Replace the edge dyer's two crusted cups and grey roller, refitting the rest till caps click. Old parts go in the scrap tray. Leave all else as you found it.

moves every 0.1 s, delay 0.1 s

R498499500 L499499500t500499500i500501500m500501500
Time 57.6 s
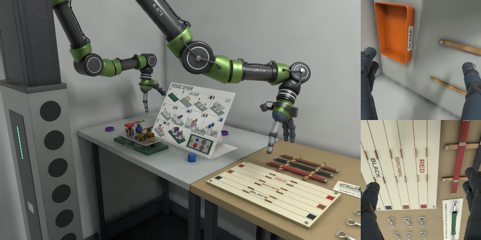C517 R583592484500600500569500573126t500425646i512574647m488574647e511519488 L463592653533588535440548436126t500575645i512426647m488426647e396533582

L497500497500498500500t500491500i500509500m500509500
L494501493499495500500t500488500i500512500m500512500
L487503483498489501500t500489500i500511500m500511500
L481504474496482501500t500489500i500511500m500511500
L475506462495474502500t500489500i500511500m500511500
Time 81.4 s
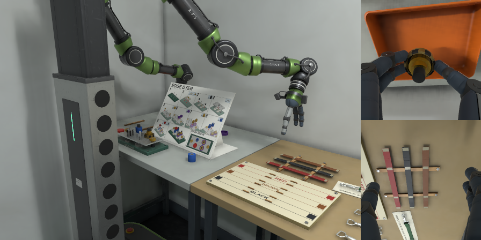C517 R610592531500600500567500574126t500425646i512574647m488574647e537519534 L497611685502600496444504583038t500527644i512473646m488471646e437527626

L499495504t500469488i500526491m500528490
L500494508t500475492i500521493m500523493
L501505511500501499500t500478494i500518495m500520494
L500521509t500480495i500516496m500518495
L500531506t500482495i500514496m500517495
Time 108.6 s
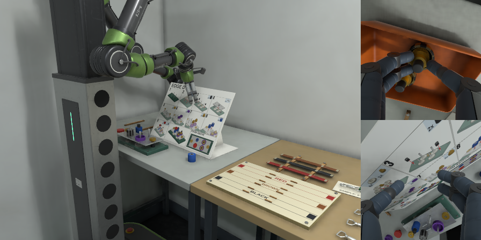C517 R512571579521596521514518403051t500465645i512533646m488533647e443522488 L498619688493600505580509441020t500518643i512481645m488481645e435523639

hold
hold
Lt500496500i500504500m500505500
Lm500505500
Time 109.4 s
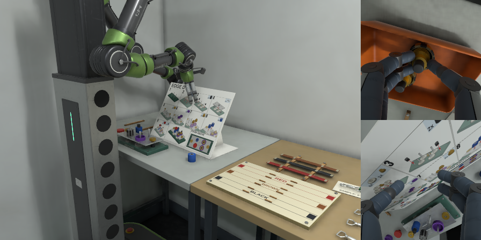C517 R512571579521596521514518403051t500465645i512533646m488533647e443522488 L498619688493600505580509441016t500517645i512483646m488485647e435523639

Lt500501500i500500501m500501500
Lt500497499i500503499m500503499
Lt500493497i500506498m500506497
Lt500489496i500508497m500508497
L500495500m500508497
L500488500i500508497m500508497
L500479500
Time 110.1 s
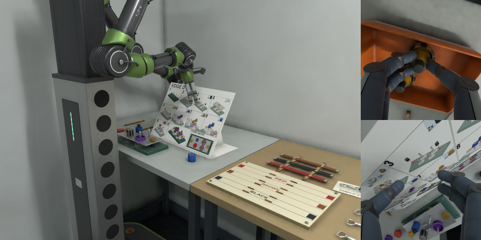C517 R512571579521596521514518403051t500465645i512533646m488533647e443522488 L498618688493600505580509441012t500515645i512485646m488487646e434523639

L499471499
L496467496500501500500
L492468493500502500500
L483473484500505500500
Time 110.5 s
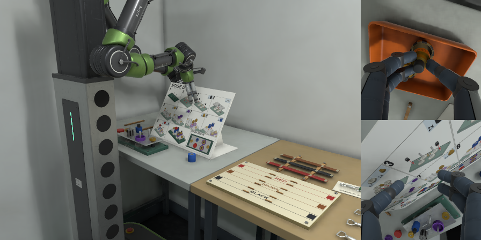C517 R512571579521596521514518403051t500465645i512533646m488533647e443522488 L498610688493600505580509441012t500515645i512485646m488487646e431526636

L471477474500508500500
L459480463500512500500
L450481455500514500500
L446482449500516500500
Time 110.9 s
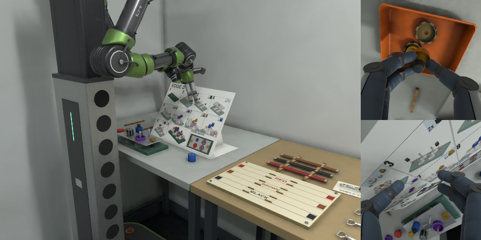C517 R512571579521596521514518403051t500465645i512533646m488533647e443522488 L491602681494600506575509435012t500515645i512485646m488487646e422533626

L444483447500516501500
L445485445500517501500
L447486443499516501500
L453488438499516501500
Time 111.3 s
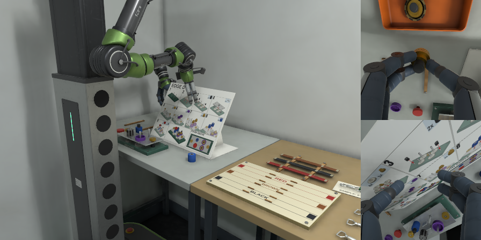C517 R511571579521596521514518403051t500465645i512533646m488533647e443522488 L473596663495600508562509422012t500515645i512485646m488487646e406539609

L459489434499515501500
L468492429500515500500
L476494426500514500500
L483496423499513500500
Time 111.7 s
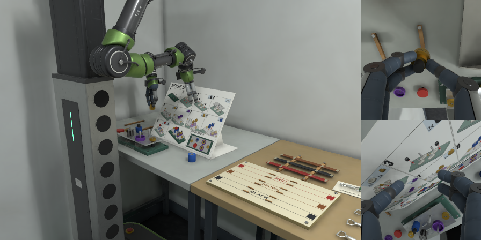C517 R511571579521596521514518403051t500465645i512533646m488533647e443522488 L458593641496600508547509412012t500515645i512485646m488487646e390538593

L488497423499513500500
L492498422499512500500
L494499422499512500500
L496500421499512500500
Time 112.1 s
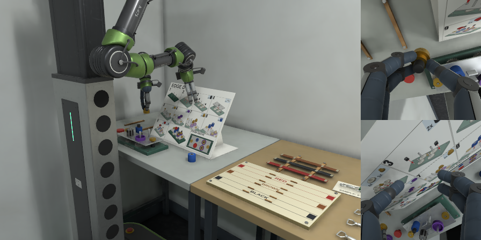C517 R511571579521596521514518403051t500465645i512533646m488533647e443522488 L454591615497600509532510406012t500515645i512485646m488487646e373535588

L497501421499512500500
L497503421499512500500
L497505422498512500500
L498509429498511500500
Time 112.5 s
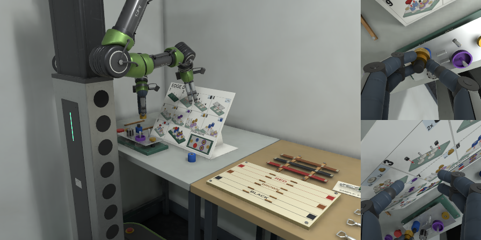C517 R511571579521596521514518403051t500465645i512533646m488533647e443522488 L453592589498599510519510402012t500515645i512485646m488487646e365533601

L499513442498509500500
L500515459
L500515478499503500500
L500511491
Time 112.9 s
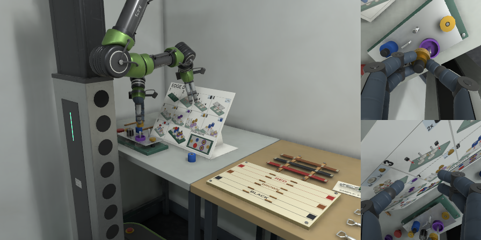C517 R511571579521596521514518403051t500465645i512533646m488533647e443522488 L452595569499600510507510401012t500515645i512485646m488487646e371535612

L500506498
hold
hold
hold
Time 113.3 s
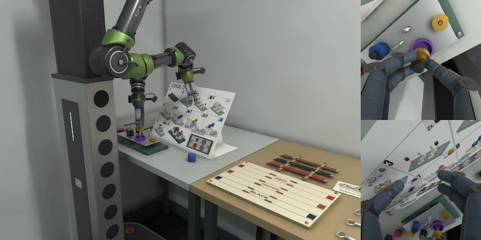C517 R511571579521596521514518403051t500465645i512533646m488533647e443522488 L452598566499600509506509401012t500515645i512485646m488487646e373535612

hold
hold
L501500500
hold
hold
L500500500
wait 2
L498502500
L498504500
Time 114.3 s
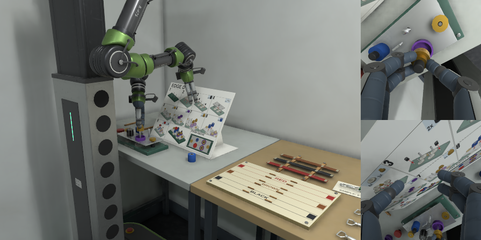C517 R511571579521596521514518403051t500465645i512533646m488533647e443522488 L453599566499600509506509401012t500515645i512485646m488487646e373535612

L497507500
L499509500
L500513500
L501517499
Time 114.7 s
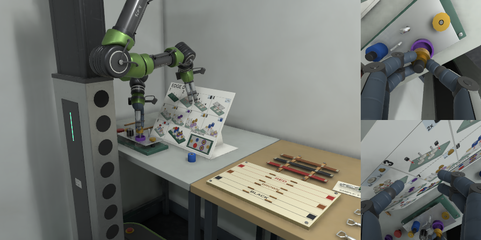C517 R511571579521596521514518403051t500465645i512533646m488533647e443522488 L452601566499600509506509401012t500515645i512485646m488487646e372535612

L501518500
L500516500
L500513500
L499509500
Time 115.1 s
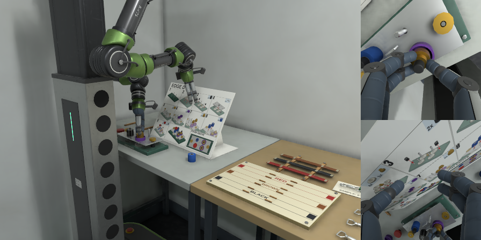C517 R511571579521596521514518403051t500465645i512533646m488533647e443522488 L452607566499600509506509401012t500515645i512485646m488487646e373535612

L499506500
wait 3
L500501500t500496499i500504499m500504499
Lt500499500i500501500m500500501
Lt500502500i500498500m500498500
L500499500t500503500i500497500m500497500
L500493500t500504500i500496500m500496500
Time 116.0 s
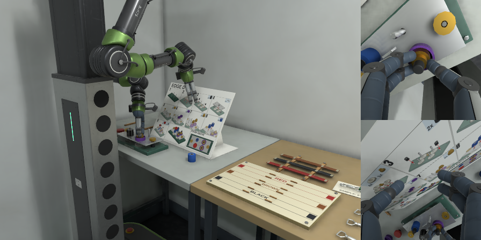C517 R511571579521596521514518403051t500465645i512533646m488533647e443522488 L452609566499600509506509401015t500517645i512484647m488486647e374535612

L500485500
L500476500t500501500m500496500
L500473502499500500500t500501500
L499479513495500500500
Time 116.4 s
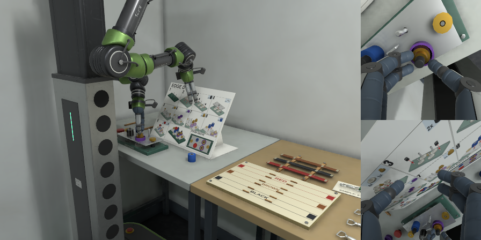C517 R511571579521596521514518403051t500465645i512533646m488533647e443522488 L452604566499600509506509401021t500520645i512481647m488482647e373535612

L499490522491500500500
L499500521492500499500t500501500
L500506512
L500509504
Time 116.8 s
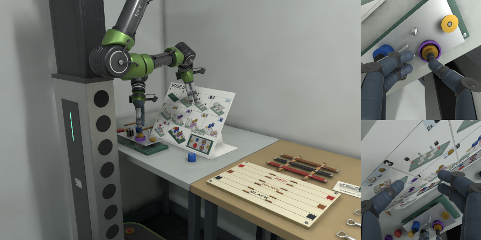C517 R511571579521596521514518403051t500465645i512533646m488533647e443522488 L452600572500600500506500400023t500521645i512480647m488480647e368534608

L500509501
L501509500
L500509500
L500512501t500501501
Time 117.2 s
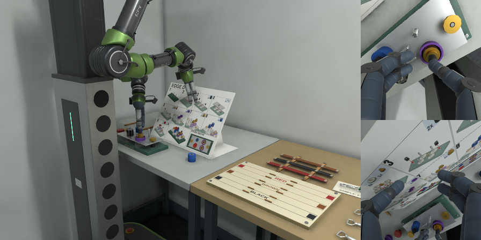C517 R511571579521596521514518403051t500465645i512533646m488533647e443522488 L452602572501600500506499400022t500520644i512480647m488480647e367534608

L500513501t500502502
hold
L500511503t500504503
L500501503t500505504
